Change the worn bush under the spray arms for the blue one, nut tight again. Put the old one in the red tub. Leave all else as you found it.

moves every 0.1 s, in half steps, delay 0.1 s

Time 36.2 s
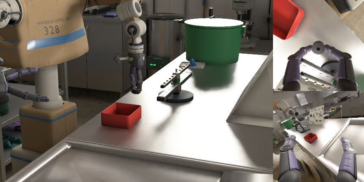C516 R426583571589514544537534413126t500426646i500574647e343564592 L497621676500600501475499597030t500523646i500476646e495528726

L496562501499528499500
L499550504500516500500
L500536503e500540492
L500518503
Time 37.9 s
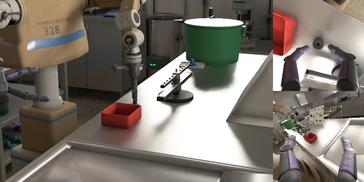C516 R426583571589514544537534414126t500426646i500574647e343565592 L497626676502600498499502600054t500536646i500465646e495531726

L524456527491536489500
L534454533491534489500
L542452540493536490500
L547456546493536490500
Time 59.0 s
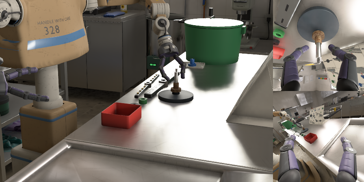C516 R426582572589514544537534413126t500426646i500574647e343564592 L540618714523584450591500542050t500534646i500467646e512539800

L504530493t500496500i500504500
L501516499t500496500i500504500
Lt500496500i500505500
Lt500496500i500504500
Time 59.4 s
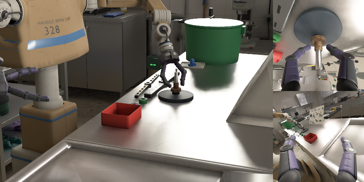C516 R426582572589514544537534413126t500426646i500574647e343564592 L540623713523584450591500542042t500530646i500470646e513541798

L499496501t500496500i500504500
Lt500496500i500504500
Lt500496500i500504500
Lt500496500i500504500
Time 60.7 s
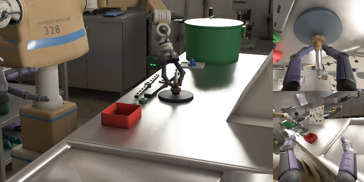C516 R426582572589514544537534414126t500426646i500574647e343564592 L540623713523584450591500542018t500517646i500483646e513541798

Lt500484493
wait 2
L500472503e501480496
L500444503
L497420503
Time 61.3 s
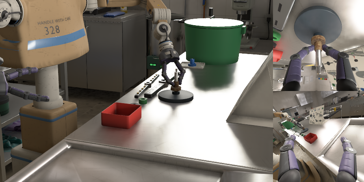C516 R427582572589514544537534414126t500426646i500574647e343564592 L541619713523583450591500542016t500516645i500483646e513540798

L497412503
L500406503
L496412499
L478432476501502501500
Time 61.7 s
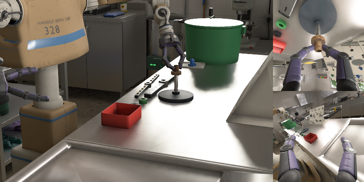C516 R426582572589514544537534414126t500426646i500574647e343564592 L540602713523583450591500542016t500516645i500483646e511531800

L460460447501504501500e511468446
L447490426501504499500e516478426
L439510419501504499500e516490418
L435520417500506500500e513500412
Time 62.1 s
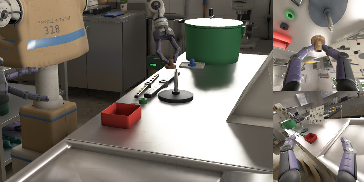C516 R426582572589514544537534413126t500426646i500574647e343564592 L530597699522584450592499540016t500516645i500483646e513525787

L435522417e509504408
L435520417499504501500e503506402
L434520416499504501500e497510402
L434520416499506499500e490514401
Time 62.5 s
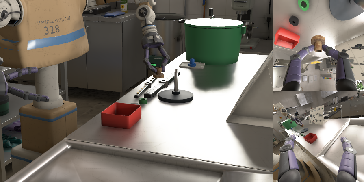C516 R426583572589514544537534413126t500426646i500574647e343564592 L517601682520584450593500537016t500516645i500483646e514526768

L434522416499506499500e483514400
L435520417e475512400
L437520419500504500500
L435520417500504500500
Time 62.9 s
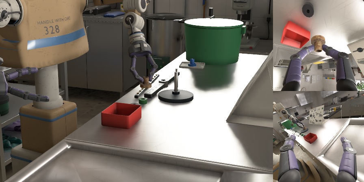C516 R426583572589514543537534413126t500426646i500574647e343564592 L505606666519584449594500534016t500516645i500483646e511527753

L437518419497504500500
L435520417497504500500
L438518420499504499500
L447514431499504499500
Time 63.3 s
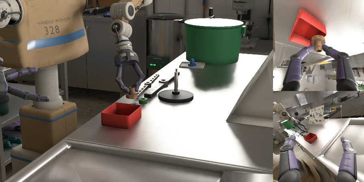C516 R426583571589514543537534413126t500426646i500574647e343564592 L492611648517584449595500532016t500516645i500483646e502532734

L458510448
L478506473
L493500493
hold
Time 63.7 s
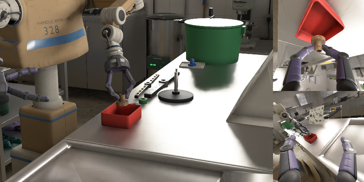C516 R426583571589514544537534413126t500426646i500574647e343564592 L485613639517584448595500530016t500516645i500483646e494536723

hold
L499498504500502500500
hold
L499512501e493504493
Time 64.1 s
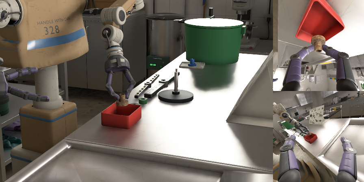C516 R426583571589514544537534413126t500426646i500574647e343564592 L485613639516584448596500530016t500516645i500483646e494536723

L497536500
L496556499
L497564500
L500556503
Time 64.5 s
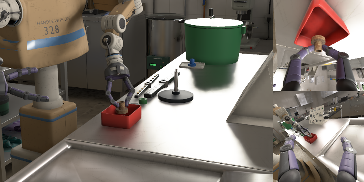C516 R426583571589514544537534413126t500426646i500574647e343564592 L485623638516584448596500529016t500516645i500483646e492542722

L499542504
L499524504
L499508504
hold
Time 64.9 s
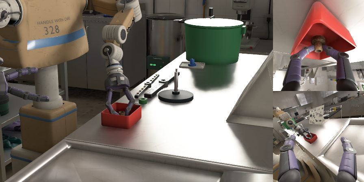C516 R426582571589514544537534413126t500426646i500574647e343564592 L485629638516584448596500529016t500516645i500483646e491546722

hold
Lt500489496i500517494
Lt500496499i500506498
L500498503t500501500i500499500
Lt500503500i500497500
Lt500505500i500495500
Lt500513500i500488500
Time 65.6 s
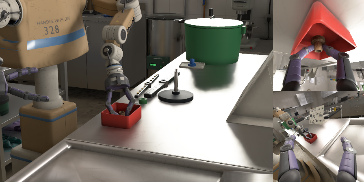C516 R426583572589514544537534414126t500426646i500574647e343564592 L485630638516584448596500529020t500518645i500481646e491546722

L499496504t500511500
Lt500506500i500493500
hold
hold
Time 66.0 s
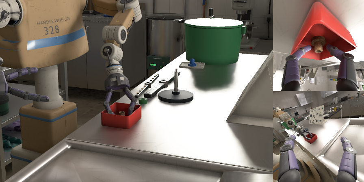C516 R426583571589514544537534413126t500426646i500574647e343564592 L485630638516584448596500529043t500530646i500471646e491546722

hold
L500496503
L500490503
L499468504
L499442504
L502424510500496500500e504448501
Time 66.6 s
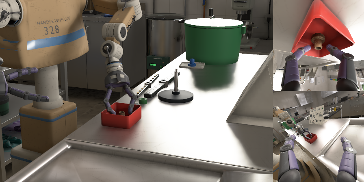C516 R426583571589514544537534414126t500426646i500574647e343564592 L485626638516584448596500530043t500530646i500470646e492545722

L505418521500490500500
L518440554500484500500
L531472586500482500500
L541494604500480500500
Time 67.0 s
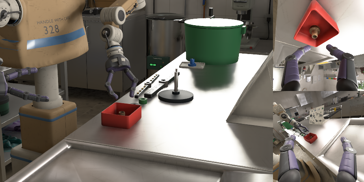C516 R426583571589514544537534414126t500426646i500574647e343564592 L488612645521583449593500537043t500530646i500470646e495535725

L542502608500478500500e543488562
L541504610501478501500
L538504610501478501500
L540504611503478500500
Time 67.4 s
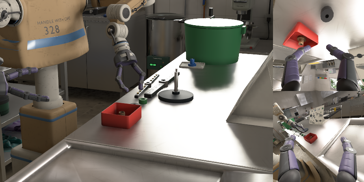C516 R426582572589514544537534414126t500426646i500574647e343564592 L497613666527583452587500550043t500530646i500470646e505533739

L541504610501478499500
L541504610500478500500
L541504610500478500500e522494572
L541504610503478500500
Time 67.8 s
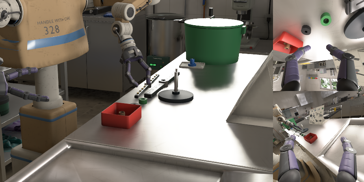C516 R426583572589514544537534414126t500426646i500574647e343564592 L505614688535583456578500563043t500530646i500470646e512532754

L541504607503478500500
L541504610501478501500
L541504607500478500500
L540504608500478500500
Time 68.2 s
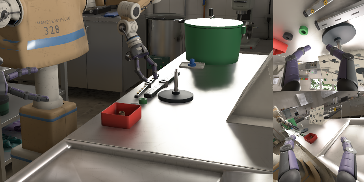C516 R426582572589514544537534414126t500426646i500574647e343564592 L514615710541583463568500574043t500530646i500470646e515532771

L540504608501478499500e491502598
L541504610501476499500
L541502607500478500500
L540504606500478500500
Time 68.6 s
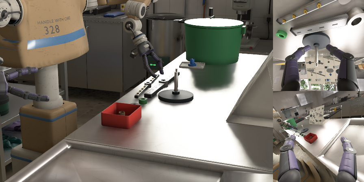C516 R426582572589514544537534414126t500426646i500574647e343564592 L524616734547583470554500584043t500530646i500470646e512534800

L541504607500478500500
L541504607500478500500
L542502608500478500500
L541502607501478499500
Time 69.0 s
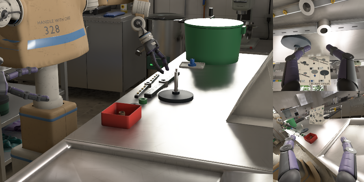C516 R426582572589514544537534414126t500426646i500574647e343564592 L532617753550583477542500591043t500530646i500470646e503538818

L541502607501478499500
L541504607500478500500
L540502606499478499500
L541502607500478497500
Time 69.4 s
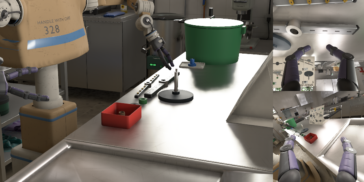C516 R426582572589514544537534414126t500426646i500574647e343564592 L541618775553584485527500596043t500530646i500470646e488542834

L541502604501478499500
L541504607500478500500e458512520
L540502606500478500500e465514519
L541502604500478497500
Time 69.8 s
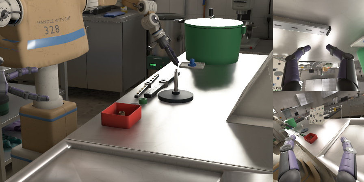C516 R426582572589514544537534413126t500426646i500574647e343564592 L549619797555583493512500599043t500530646i500470646e477544841

L540502606501478499500
L541502607501478499500
L541502607501478499500
L541502604501478499500
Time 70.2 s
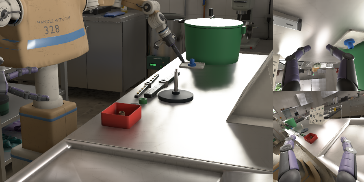C516 R426582572589514544537534413126t500426646i500574647e343564592 L558620818556583501497500600043t500530646i500470646e473545843

L541502604501478499500
L540502603501478499500
L540502600501478499500
L534500586501480499500
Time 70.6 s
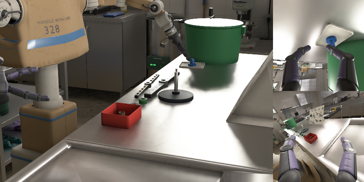C516 R427582572589514544537534413126t500426646i500574647e343564592 L567621840555583510482500598043t500530646i500470646e476544841

L526498565501486499500
L513498535501492499500
L504496513
hold
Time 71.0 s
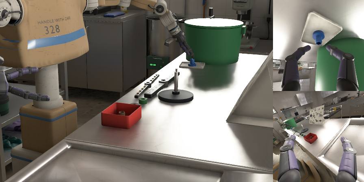C516 R427582572589514544537534413126t500426646i500574647e343564592 L572621852554583514474500597043t500530646i500470646e482543838

hold
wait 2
L497500497
hold
L497498497
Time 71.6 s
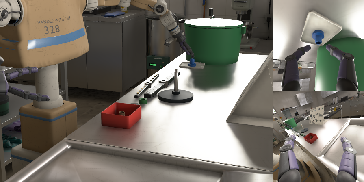C516 R427582572589514544537534413126t500426646i500574647e343564592 L572621851554583515474500597043t500530646i500470646e482543838

hold
hold
hold
L504516504t500496500i500504500
L510532507
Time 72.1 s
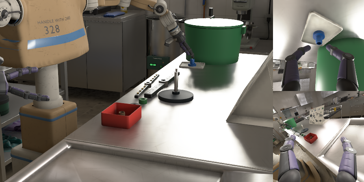C516 R427582572589514544537534413126t500426646i500574647e343564592 L572621851554583515474500597043t500530646i500470646e482543838

L514538505t500496500i500504500
L510530504t500496500i500504500
L504516501t500496500i500504500
Lt500496500i500504500
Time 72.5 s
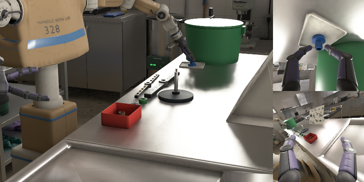C516 R427582572589514544537534413126t500426646i500574647e343564592 L574628852554583515474500597034t500525646i500474646e487544834

Lt500496501i500504501
Lt500496501i500504501
Lt500495500i500504500
Lt500494500i500506500
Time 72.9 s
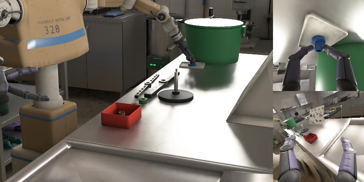C516 R426582572589514544537534413126t500426646i500574647e343564592 L575629852554583515474500596024t500520646i500479647e488544834

Lt500499500i500503500
Lt500494498i500510497
Lt500488494i500518492
Lt500483492i500525488
L497494500i500524489
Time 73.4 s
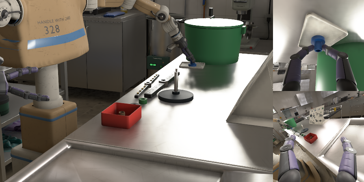C516 R427582572589514544537534413126t500426646i500574647e343564592 L575629852554583515474500597018t500517646i500482647e488544834

L497474494500506500500
L494454483500512500500t500484493
L485448452499520499500t500489496i500517494
L478458420500526500500t500487495i500519492
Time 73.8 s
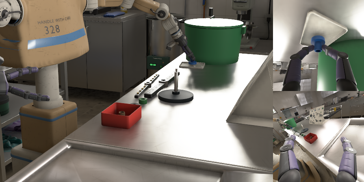C516 R427582572589514544537534413126t500426646i500574647e343564592 L574625850555583513478500597017t500516646i500482646e485543836

L475466400500528500500t500485494i500522491
L473472393499530501500t500484493i500524489
L472476391499532501500
L473476396499532501500e489504503
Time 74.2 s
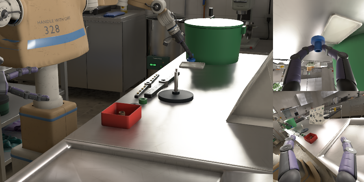C516 R427582572589514544537534413126t500426646i500574647e343564592 L570618832556583502496500600017t500516646i500482646e478543840

L472476394499532501500t500484493e496506501
L473474393497532500500
L473476393499530501500
L473476393499530501500
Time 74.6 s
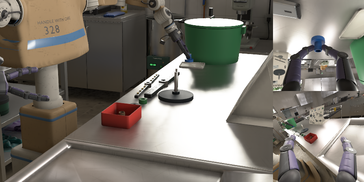C516 R427582572589514544537534413126t500426646i500574647e343564592 L564613810555583490518500598017t500516646i500482646e477543841

L473476393500532500500
L473474396500532500500
L472474394499532501500t500486495i500521492
L473474393499530501500t500488496i500518493
